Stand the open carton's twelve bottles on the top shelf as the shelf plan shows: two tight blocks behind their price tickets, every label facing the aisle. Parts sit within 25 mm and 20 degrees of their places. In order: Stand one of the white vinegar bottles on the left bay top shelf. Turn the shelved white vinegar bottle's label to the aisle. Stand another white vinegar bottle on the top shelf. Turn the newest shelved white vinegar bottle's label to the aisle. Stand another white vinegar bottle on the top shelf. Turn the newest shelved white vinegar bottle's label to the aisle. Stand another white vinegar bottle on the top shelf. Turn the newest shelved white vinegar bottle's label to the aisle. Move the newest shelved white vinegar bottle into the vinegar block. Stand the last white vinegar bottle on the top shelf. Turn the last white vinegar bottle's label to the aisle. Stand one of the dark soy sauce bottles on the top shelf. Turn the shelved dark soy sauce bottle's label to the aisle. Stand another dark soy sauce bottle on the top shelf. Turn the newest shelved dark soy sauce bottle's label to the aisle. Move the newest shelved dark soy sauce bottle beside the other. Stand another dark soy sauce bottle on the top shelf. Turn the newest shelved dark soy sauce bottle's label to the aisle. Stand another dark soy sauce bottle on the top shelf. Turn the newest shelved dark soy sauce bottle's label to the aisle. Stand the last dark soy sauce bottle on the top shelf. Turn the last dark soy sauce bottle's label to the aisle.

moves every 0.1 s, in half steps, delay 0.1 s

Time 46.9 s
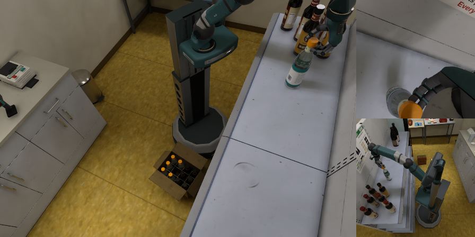C557 R612652423461580545552560439033t516521624i522571626m504569625e554625472

R504500506502440501500
R501500507500430500500
R501500507500424500500
R501500507501424503500
R501500507501424503500
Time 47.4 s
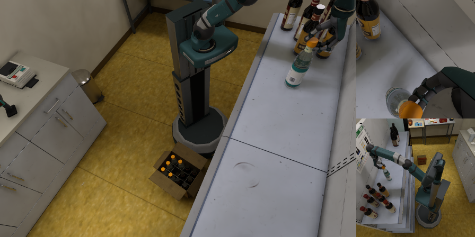C557 R612652423442580514578560481033t516521624i522571626m504568625e557626473

R499500508501424503500
R496500509502424501500
R496500509500422500500
R497500507502422501500
R495500507501424503500
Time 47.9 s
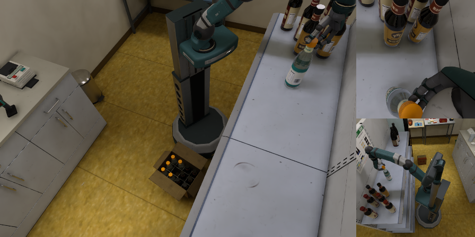C557 R612652423447580473572560536033t516521624i522571626m504568625e555623477

R496500505501426503500
R494500504500432500500
R494500504500448500500
R495500502502466501500
R497500501502482501500
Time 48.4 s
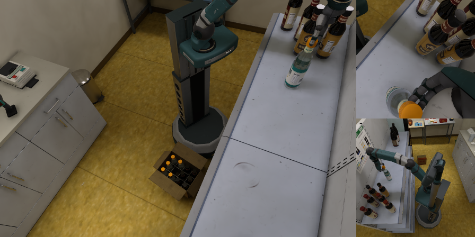C557 R612652424466580450545560566033t516521624i522571626m504568625e552620481

hold
R500500500500500500500
hold
Rt499510498i499492498m501498499
Rt500503500i500497500m500499500
Rt500499500i500501500m500501500
Rt500497500i500503500m500504500
